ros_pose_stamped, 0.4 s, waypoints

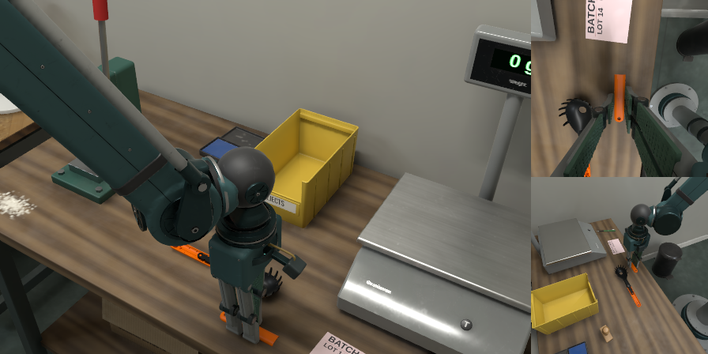R 721 168 23, 0 0 -100, -70 -71 0, 22. Camera 605 -470 825, 18 77 -61, 97 -22 0
pose: {position: {x: 0.7213, y: 0.1679, z: 0.0230}, orientation: {x: 0.925, y: -0.381, z: 0.000, w: 0.001}}
gripper: {position: 0.0219}

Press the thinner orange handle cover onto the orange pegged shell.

pose: {position: {x: 0.7173, y: 0.1852, z: 0.0480}, orientation: {x: 0.925, y: -0.381, z: 0.002, w: -0.002}}
gripper: {position: 0.0000}
